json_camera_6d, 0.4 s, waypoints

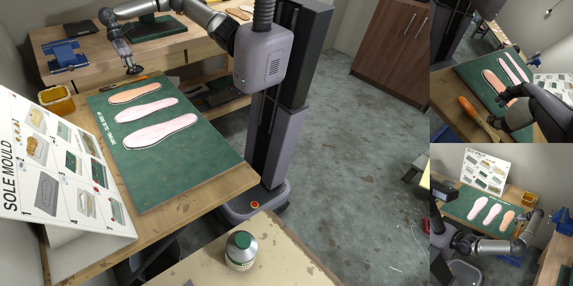R -351 -313 1043, 0 70 71, 55 59 -59, 25, tips 13 20 104, 20 58 105, 5 58 105, -9 34 56. Base. Camera 597, 0 -70 -72
{"arm": {"position": [-0.351, -0.313, 1.043], "rotation": [0.838, -0.391, 0.381, 0.546, 0.594, -0.591], "gripper": 0.025, "thumb": [0.013, 0.020, 0.104], "index": [0.020, 0.058, 0.105], "middle": [0.005, 0.058, 0.105], "ring": [-0.009, 0.034, 0.056]}, "base": [0.000, 0.000, 0.000]}

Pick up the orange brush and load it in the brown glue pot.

{"arm": {"position": [-0.359, -0.284, 1.075], "rotation": [0.854, -0.370, 0.366, 0.510, 0.456, -0.729], "gripper": 0.025, "thumb": [0.013, 0.021, 0.104], "index": [0.020, 0.058, 0.105], "middle": [0.005, 0.059, 0.105], "ring": [-0.009, 0.034, 0.056]}, "base": [0.000, 0.000, 0.000]}
